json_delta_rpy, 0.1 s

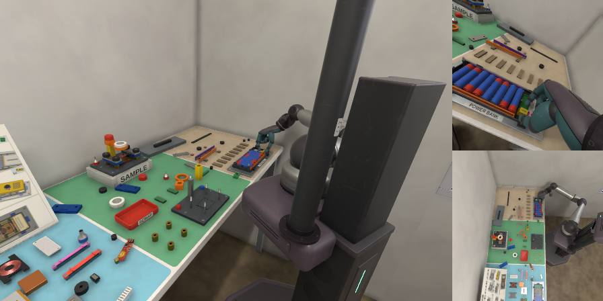R 485 -213 38, -10 21 -97, 88 47 1, 12, tips 16 27 124, 15 64 125, 7 45 65, -10 41 58, -22 40 52. Base. Camera -301 518 487, 77 -50 -41, -52 -85 6

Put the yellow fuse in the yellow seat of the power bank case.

{"arm": {"position": {"x": 7.1, "y": 2.1, "z": 0.0}, "rotation": {"roll": -2.0, "pitch": -1.3, "yaw": 0.0}, "thumb": {"thumb_x": -0.2, "thumb_y": 3.1, "thumb_z": 0.2}, "middle": {"middle_x": 0.0, "middle_y": -0.8, "middle_z": 4.5}}}
